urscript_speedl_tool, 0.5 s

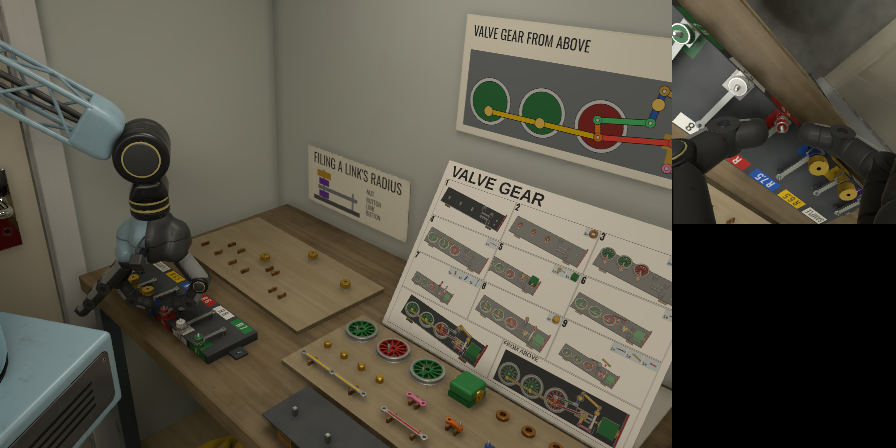R -285 576 857, 0 100 0, -100 0 4, 27, tips 0 -26 158, 30 123 158, 0 24 160, -30 124 158. Base. Camera 612, 1 44 90, 100 -1 0

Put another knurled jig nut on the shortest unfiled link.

speedl(in_tool([-0.036, -0.023, -0.039, 0.00, 0.00, -0.07]), a=5)
rq_move(210)
set_thumb([0.000, 0.000, 0.000])
set_index([0.000, 0.001, -0.002])
set_middle([0.000, 0.000, 0.000])
set_ring([0.000, -0.004, 0.003])
set_base([0.000, 0.000, 0.000])
